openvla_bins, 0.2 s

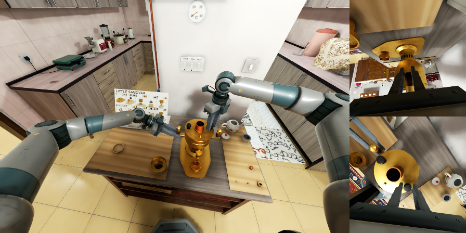R 201 53 649, 0 73 68, 83 -38 41, 34. L 18 107 721, 86 43 29, 10 -68 73, 24. Camera 1522, 0 -73 -68

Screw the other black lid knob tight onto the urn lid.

129 128 128 129 121 123 67 128 128 128 128 128 128 1
